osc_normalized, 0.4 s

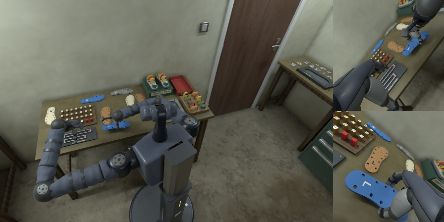R 529 58 24, 1 0 -100, 94 -34 1, 63, tips 15 7 124, 24 83 125, 7 86 125, -10 40 59, -21 40 53. L 460 331 168, 0 0 -100, -82 57 0, 96, tips 15 12 123, 21 -106 124, 4 -106 125, -13 -107 122, -28 -104 102. Base. Camera -463 356 1143, 57 -43 -70, -57 -82 4

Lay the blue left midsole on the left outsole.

[-0.012, -0.213, 0.190, -0.007, -0.005, 0.233, 0.04, 0.000, 0.008, 0.000, 0.002, -0.012, 0.001, -0.006, -0.008, -0.004, 0.001, 0.010, -0.009, 0.000, 0.000, 0.000, 0.000, 0.000, 0.000, 0.000, 0.000, 0.000, -1.00, 0.000, 0.000, 0.000, 0.000, 0.000, 0.000, 0.000, 0.000, 0.000, 0.000, 0.000, 0.000, 0.000, 0.000, 0.000, 0.000, 0.000, 0.000]
